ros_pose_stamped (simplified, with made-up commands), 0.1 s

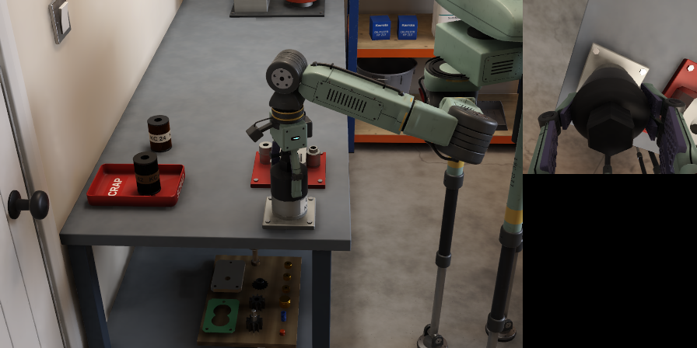R 679 139 90, 0 0 -100, 1 -100 0, 76. Base. Camera 1103 1391 916, -24 -82 -52, -95 30 -4
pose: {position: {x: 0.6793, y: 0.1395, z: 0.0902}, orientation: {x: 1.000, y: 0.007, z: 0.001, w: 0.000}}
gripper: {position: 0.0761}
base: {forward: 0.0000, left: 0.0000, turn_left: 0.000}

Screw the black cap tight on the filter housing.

pose: {position: {x: 0.6789, y: 0.1386, z: 0.0902}, orientation: {x: 1.000, y: -0.006, z: 0.001, w: 0.000}}
gripper: {position: 0.0903}
base: {forward: -0.0002, left: 0.0000, turn_left: 0.000}
